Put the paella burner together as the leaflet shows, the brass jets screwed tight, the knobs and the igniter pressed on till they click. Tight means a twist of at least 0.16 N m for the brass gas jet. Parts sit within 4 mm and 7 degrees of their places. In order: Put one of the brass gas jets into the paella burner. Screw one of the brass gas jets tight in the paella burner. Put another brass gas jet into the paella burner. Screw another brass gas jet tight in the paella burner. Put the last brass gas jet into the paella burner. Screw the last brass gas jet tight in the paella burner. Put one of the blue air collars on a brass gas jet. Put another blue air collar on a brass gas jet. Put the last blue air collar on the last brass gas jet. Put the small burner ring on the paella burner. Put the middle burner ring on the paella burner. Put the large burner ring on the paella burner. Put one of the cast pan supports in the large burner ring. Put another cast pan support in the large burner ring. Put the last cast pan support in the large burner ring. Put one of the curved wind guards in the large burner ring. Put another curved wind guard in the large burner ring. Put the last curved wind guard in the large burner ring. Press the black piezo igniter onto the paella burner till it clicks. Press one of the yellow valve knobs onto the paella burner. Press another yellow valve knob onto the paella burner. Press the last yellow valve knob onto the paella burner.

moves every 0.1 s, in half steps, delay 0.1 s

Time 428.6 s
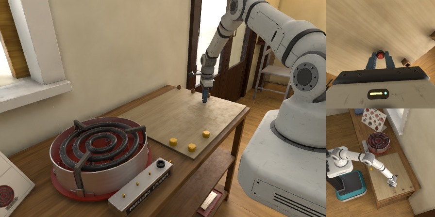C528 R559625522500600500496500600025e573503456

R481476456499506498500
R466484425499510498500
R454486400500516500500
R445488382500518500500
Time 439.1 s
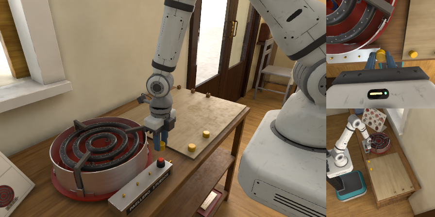C528 R495612390500600501561499579029e526466381

R468506424
R478514451
R489528477
R496534491
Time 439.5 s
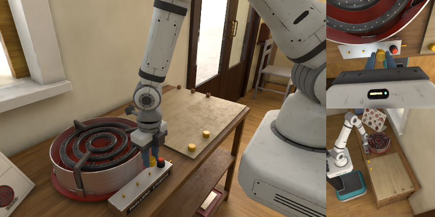C528 R489613373500600501562499578029e522467370

R499524498
R500508500
hold
hold
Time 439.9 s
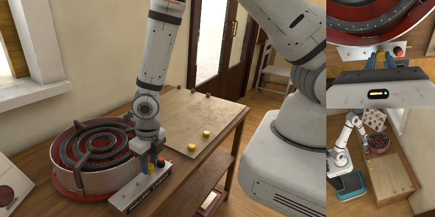C528 R488617372500600501562499578029e519471369

hold
R500502500
R500506500499502503500
R500510500
R500510500
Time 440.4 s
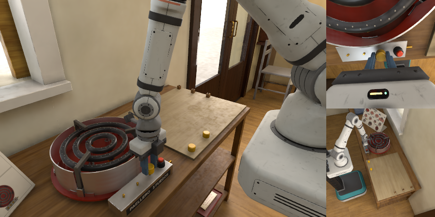C528 R488618372499600501563500578029e518471369

R500510500
R500510500
R500510500
R500510500
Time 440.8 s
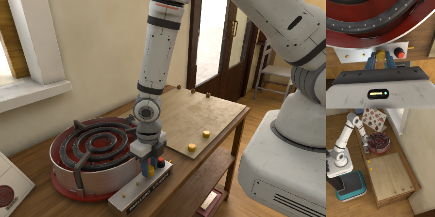C528 R488621372499600501563500578029e517473369

R500510500
R500510500
R500512500
R500500500
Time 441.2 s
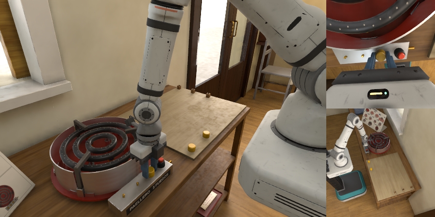C528 R488622372499600501563500578029e516474370

hold
hold
hold
hold
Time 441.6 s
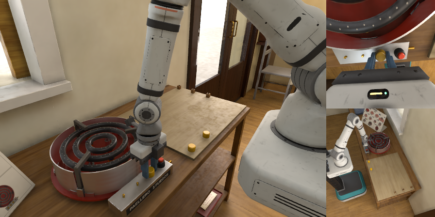C528 R488622372499600501563500578029e516474369

hold
R500500500500500500514
R500500500500500500511
hold
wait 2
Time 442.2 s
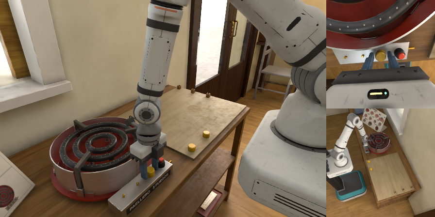C528 R488622372499600501563500578040e516474369

hold
R500478500
R500458500500500500504
R505452506
R516462514
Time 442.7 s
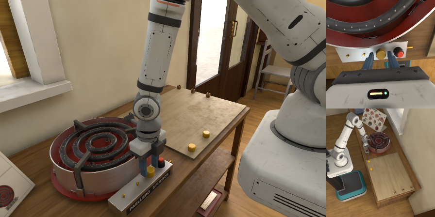C528 R488617372499600501563500578040e519471369

R532478533
R550490553499498498500
R572498574
R585500588
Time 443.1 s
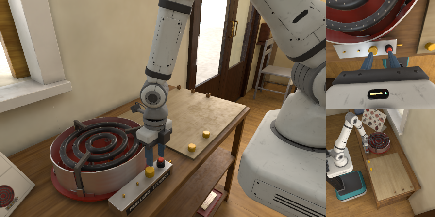C528 R494612378499600500562500578044e525466374

R591500596500498500500
R591498596
R589500592
R584502586499498498500
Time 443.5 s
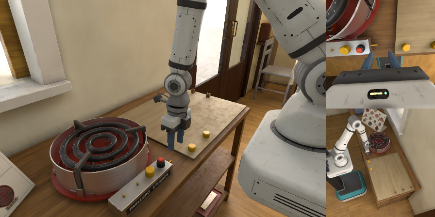C528 R512612398499600500561501579044e532463390

R566510568
R546520549
R525532528
R513536514
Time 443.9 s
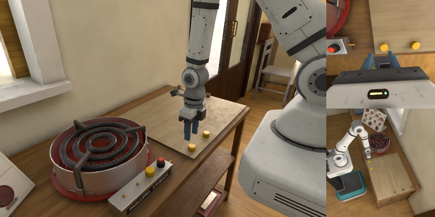C528 R526614412500600499561501580044e538464403

R506524504
R503510501
hold
hold
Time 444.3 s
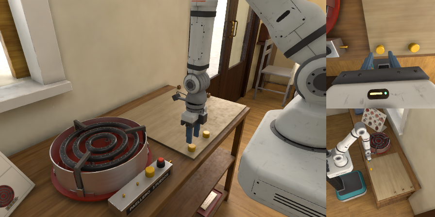C528 R527619414500600500561500580044e536468408

hold
R499514498
R498530496
R498540496
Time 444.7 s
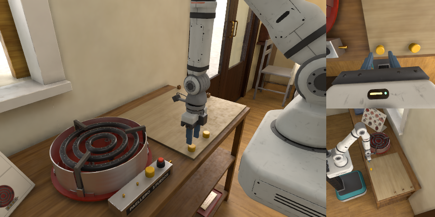C528 R527621414500600500561500580044e535469408

R499540498
R500536500501500502500
R500530500
R499518498
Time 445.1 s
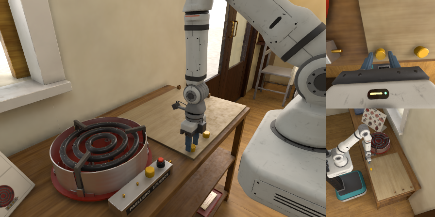C528 R527629414500600500561500580044e530477412

hold
hold
R502498499500500500460
R500498500500500500460
R501500502500500500460
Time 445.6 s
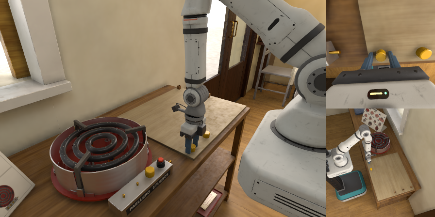C528 R527631413500600500561500580044e528479412

R500500500500500500460
hold
R500500500
hold
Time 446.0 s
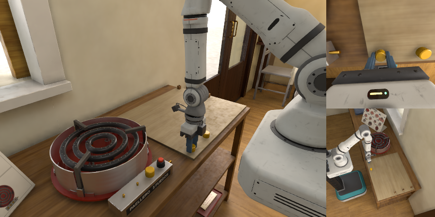C528 R527630413500600500561500580029e528479412

hold
R500476500
R498452496
R490428489
R481420478
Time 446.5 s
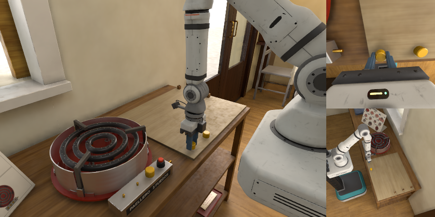C528 R527626413500600500561500580029e531474410

R466428461
R451446446
R432470429
R418488413500502500500
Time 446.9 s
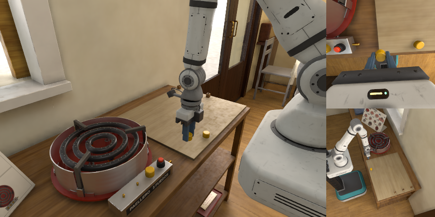C528 R521611406500600501561500580029e537462396

R411500403
R409504400
R409504400499502503500
R407504401
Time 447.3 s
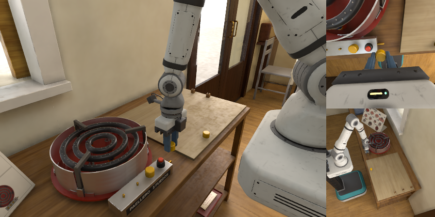C528 R503610387500600501561499579029e529462380

R412504405
R420506414
R440512436
R459518457
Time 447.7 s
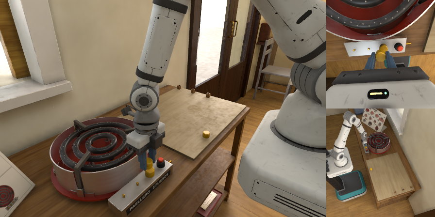C528 R485611367499600501562500579029e523467366

R478530477
R491534491
R499526498
hold
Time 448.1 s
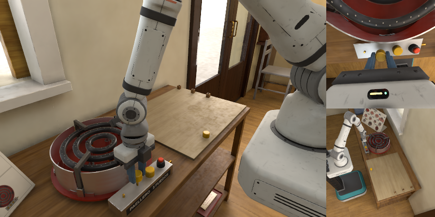C528 R480616361499600501562500578029e517472362

hold
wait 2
R500502500500502500500
R500506500
R498510501
